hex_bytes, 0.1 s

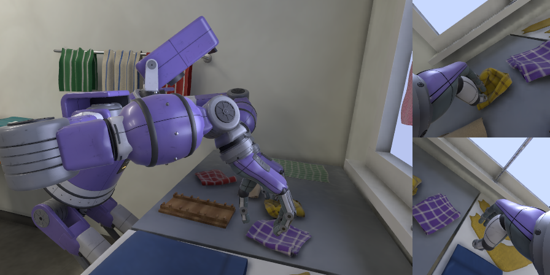R 127 263 479, 0 100 0, 96 0 -28, 45, tips 15 17 124, 21 77 126, 4 77 125, -13 77 122. L 225 341 776, 11 99 -12, -95 14 29, 6, tips 15 -36 125, 21 -57 125, 4 -57 125, -12 -58 121. Base. Camera 1157, 1 21 98, 100 -6 0

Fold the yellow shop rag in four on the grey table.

8008008008008008008808008008008008008008008008008008008007FF8018327FA7FE7F3F05800800800800800800800800800800800800800800800
